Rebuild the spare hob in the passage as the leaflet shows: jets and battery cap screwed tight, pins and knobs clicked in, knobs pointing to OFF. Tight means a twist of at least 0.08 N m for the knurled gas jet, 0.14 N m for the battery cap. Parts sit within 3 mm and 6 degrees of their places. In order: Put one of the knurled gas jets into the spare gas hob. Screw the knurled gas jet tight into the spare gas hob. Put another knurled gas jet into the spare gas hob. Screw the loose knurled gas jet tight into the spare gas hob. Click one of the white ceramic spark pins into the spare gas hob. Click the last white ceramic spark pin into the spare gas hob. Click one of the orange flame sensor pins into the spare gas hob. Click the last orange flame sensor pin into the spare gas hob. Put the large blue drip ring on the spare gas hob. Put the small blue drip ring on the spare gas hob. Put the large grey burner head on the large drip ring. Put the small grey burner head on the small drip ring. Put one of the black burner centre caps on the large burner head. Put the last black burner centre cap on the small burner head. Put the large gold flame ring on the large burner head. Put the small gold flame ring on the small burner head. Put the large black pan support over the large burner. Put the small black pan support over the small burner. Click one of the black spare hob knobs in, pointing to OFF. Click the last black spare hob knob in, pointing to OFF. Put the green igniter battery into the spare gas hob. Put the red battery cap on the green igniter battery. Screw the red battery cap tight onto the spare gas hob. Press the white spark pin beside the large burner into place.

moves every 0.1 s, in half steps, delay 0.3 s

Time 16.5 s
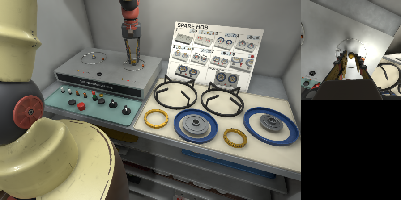C541 R477612469500600500596500527026e456481386

R500496497500386500500
R500496497501386502500
R500496497501386502500
R502496496501392502481
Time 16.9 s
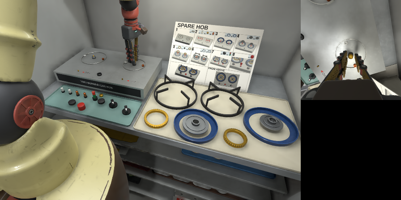C541 R477612469500600500544500590026e456480386

R502496499500432500500
R502496499500474500500
hold
R500496497
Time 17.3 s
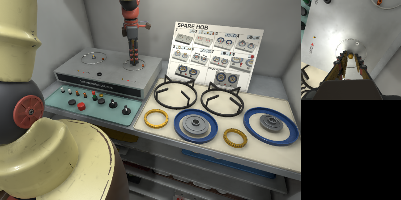C541 R477612469500600500467500595026e456481386

hold
hold
hold
hold
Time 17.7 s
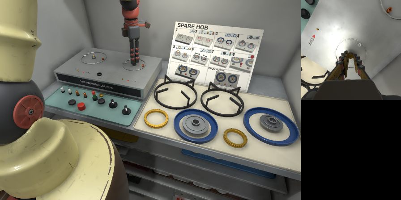C541 R477612469500600500463500593017e456481386

hold
hold
hold
hold
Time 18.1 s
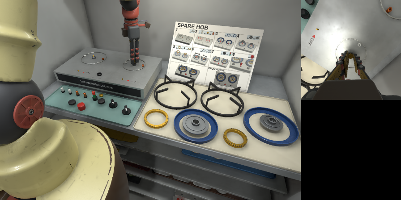C541 R477612469500600500463500593016e456481386

R499496496
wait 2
R499496496500546500500
R499496496500594500500
R499496496500614500500
R498496497500616500500
R498496497498616501500
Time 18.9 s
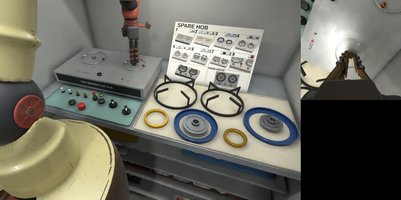C541 R477612469500600500484500599016e456480386

R498496497498616501500
R499496498498616501500
R499496498498616501500
R499496498498618501500
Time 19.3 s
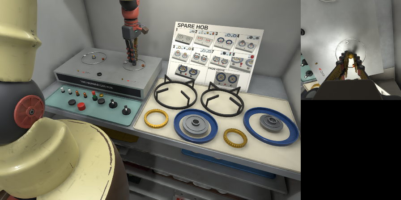C541 R477612469500600501571499571016e456480386

R499496498500618500500
R499496498500616500500
R499496498500616500500
R499496498500616500500
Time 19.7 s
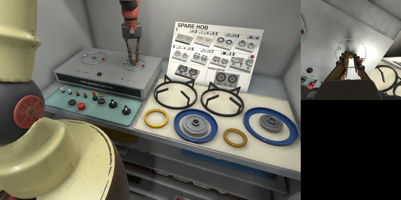C541 R477612469501600500600499494016e456480386

R499496498500616500500
R499496498500616500500
R499496498500616500500
R499496498500614500500
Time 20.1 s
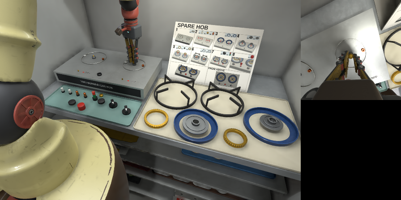C541 R477612469501600500562500421016e456480386

R499496498500614500500
R500496500500616500500
R500496500500616500500
R502496499500616500500
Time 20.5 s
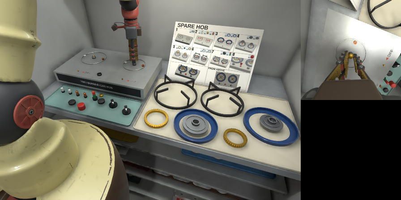C541 R477612469500600500483500401016e456480386

R500496497500614500500
R500496497500614500500
R500496497500608500510
R500496497500570500500
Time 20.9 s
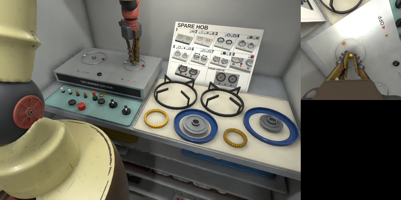C541 R477612469500600500415500448016e456481386

hold
hold
hold
hold
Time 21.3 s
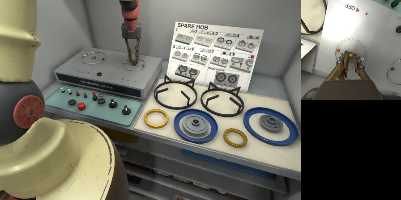C541 R477612469500600500400500497017e456480386

hold
hold
R500498497500454500500
R500496497500408500500
R500496497500386500500
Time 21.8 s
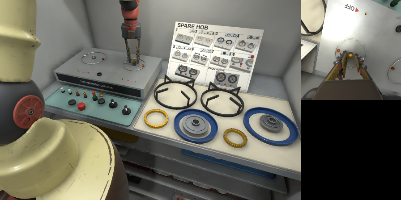C541 R477612469500600500400500496026e456480386

R502496499501386502500
R500498497501386502500
R500498497501384502500
R500496497500384500500
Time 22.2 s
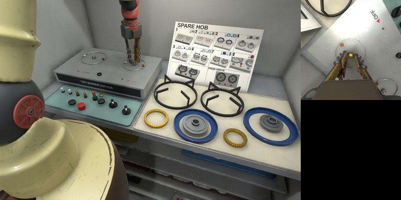C541 R477612469500600500429500430026e456481386

R502496499502386499500
R500496497503386500500
R502496496501386502500
R503496498500384500500
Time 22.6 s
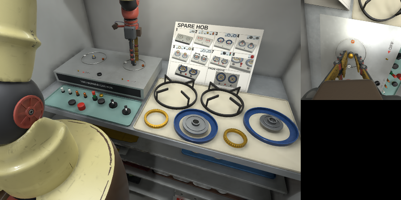C541 R477612469500600500495500400026e456481386

R502498499500384500500
R500498497500386500500
R500496497501386502500
R500496497501384502500
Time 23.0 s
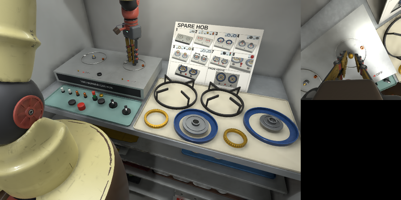C541 R477612469500600500578500438026e456481386

R500496497501384502500
R500496497502386499500
R502496499502386499500
R500496497500386500500
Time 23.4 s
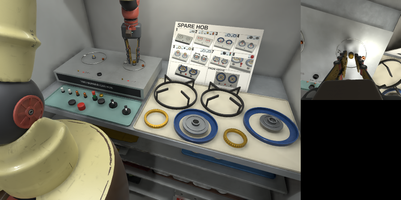C541 R477612469500600500599500517026e456481386

R500496497501386502500
R500498497501384502500
R503498498503384500500
R502496499503386500500
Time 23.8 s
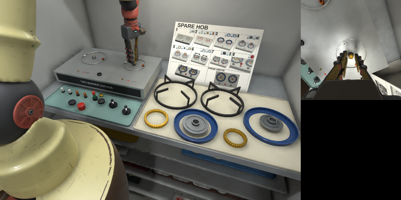C541 R477612469500600500554500584026e456481386

R500496497500394500481
R500496497500432500500
R500496497500474500500
hold
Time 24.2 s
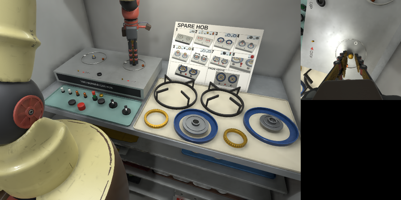C541 R477612469500600500475500597026e456481386

hold
hold
hold
hold
